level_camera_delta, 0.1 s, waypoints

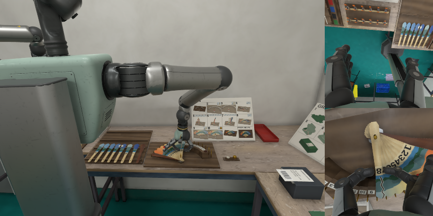R 86 605 922, -5 100 1, -98 -5 17, 19, tips 0 -19 129, 23 102 129, 0 18 130, -23 101 131. L -659 216 996, 0 100 -1, 100 0 -10, 126, tips 0 76 145, 23 -74 147, 0 -74 147, -23 -74 147. Base. Camera 632, -2 33 94, 100 5 0

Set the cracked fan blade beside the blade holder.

R499500500500499500493t500505500i500500500m500496500r500503497 L500500500501500501500 B500500500
